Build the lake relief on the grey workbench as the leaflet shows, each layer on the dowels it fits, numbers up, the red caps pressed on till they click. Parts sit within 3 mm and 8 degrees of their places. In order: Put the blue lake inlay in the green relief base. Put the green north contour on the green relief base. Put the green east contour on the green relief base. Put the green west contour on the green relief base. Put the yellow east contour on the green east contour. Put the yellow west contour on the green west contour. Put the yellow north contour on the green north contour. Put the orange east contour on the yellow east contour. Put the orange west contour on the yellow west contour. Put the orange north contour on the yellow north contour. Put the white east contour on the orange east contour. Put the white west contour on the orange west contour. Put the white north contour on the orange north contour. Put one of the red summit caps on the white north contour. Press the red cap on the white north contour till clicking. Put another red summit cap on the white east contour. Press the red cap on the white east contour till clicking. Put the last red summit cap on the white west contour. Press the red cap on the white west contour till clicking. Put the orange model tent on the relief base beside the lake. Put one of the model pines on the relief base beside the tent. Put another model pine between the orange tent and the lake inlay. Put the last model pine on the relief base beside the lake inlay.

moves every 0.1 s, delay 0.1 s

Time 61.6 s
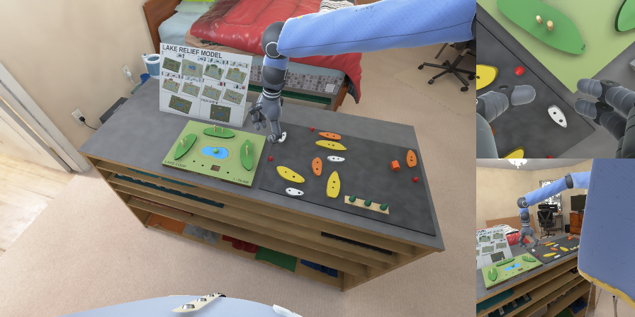C551 R530658405499600500462499593051t500462661i515536663m485536663e610531349

R555498500500515500500e538504481
R555498500499514500500e537504480
R556499500499514499500e536504479
R556499501500515499500e533503479
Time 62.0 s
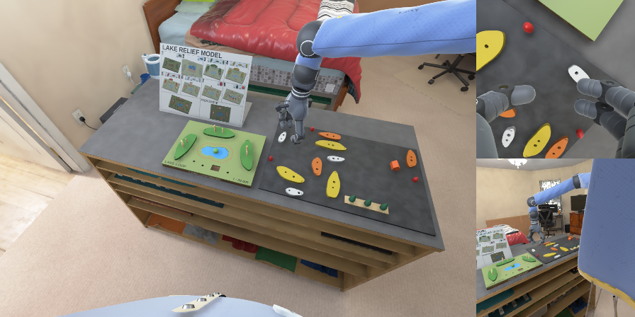C551 R554658406499600500483500598051t500462661i515536663m485536663e628531340

R556499501500515499500e534504477
R556500500500515500500e531506478
R555502500500515500500e528506479
R553506500500515499500
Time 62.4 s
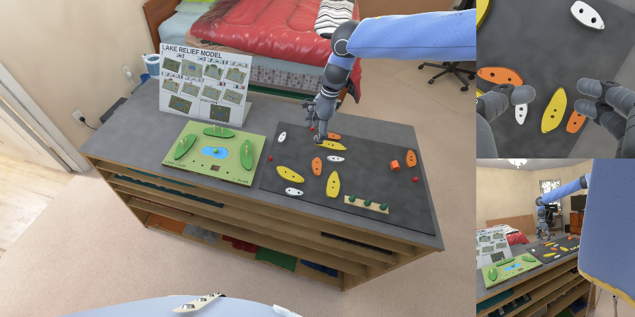C551 R578658406499600500505500600051t500462661i515536663m485536663e642532330

R550512501500514499500
R537516500500511499500
R519517500500507499500
R505513499500504499500
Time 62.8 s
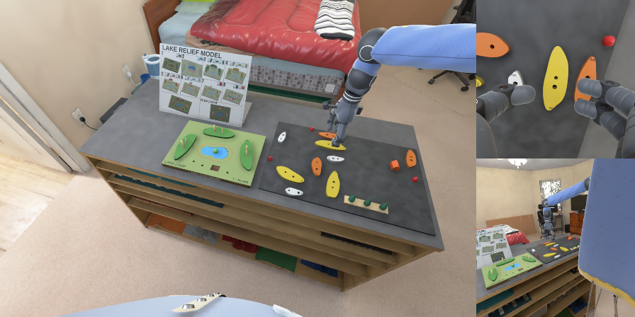C551 R596664406500600500523500597051t500462661i515536663m485536663e651537322

hold
R499499499
hold
hold
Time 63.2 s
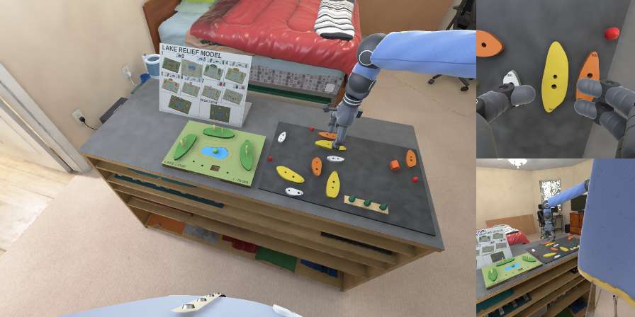C551 R597667406500600500525500597051t500462661i515536663m485536663e652539322

hold
hold
R497499500e499499501
hold
hold
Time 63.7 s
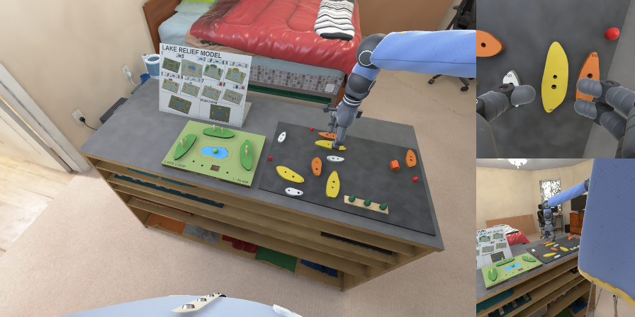C551 R597667406500600500525500597051t500462661i515536663m485536663e651539323

R498498499
hold
R499499500t500505497i500496497m500496497
R499505499i500495497m500495497
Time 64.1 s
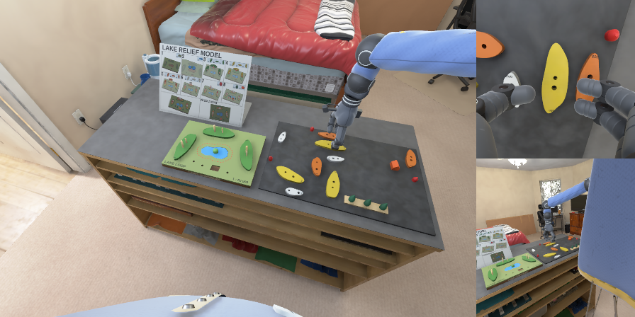C551 R597667406500600500525500597051t500463661i515536663m485536663e651538323

R499511498t500502498i500499500m500499500
R499516498t500506497i500496498m500495498
R499518499t500498501i500499499m500498499
R498515499t500506498i500493497m500493497
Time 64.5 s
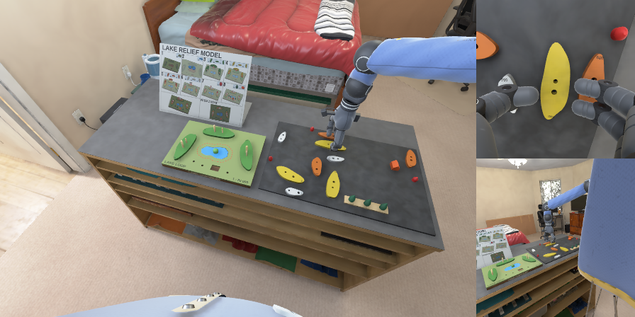C551 R597673406500600500525500597040t500469657i515531660m485531660e651541323

R498509499t500499501i500500501m500501500
R499503499i500501501m500501501
hold
Rt500497502
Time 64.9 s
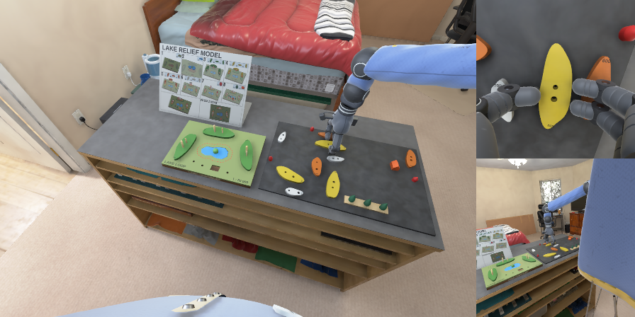C551 R597676406500600500525500597038t500470657i515530660m485530659e650544324

R499500499
Rt500497502
Rt500502502i500496500m500496500
R498501497t500504501i500495500m500495500
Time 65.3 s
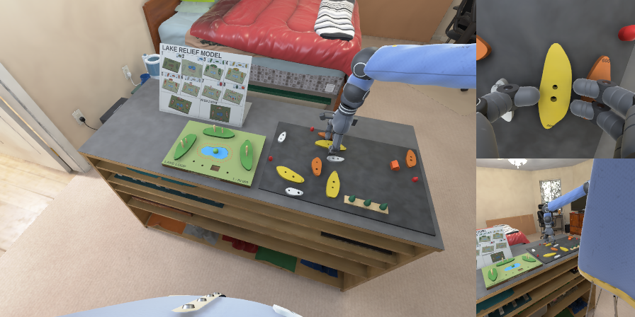C551 R597676406500600500525500597039t500469658i515531660m485531660e650544324

R498502496i500495500m500495500
Ri500499500m500499500
R499502497t500497500
Rt500499500i500497499m500497499
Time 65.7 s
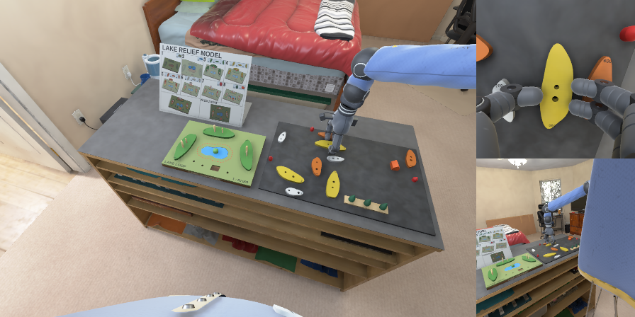C551 R597676406500600500525500597033t500473658i515528660m485529661e651545324

hold
R499501498500500501500m500497499
Re500501500
hold
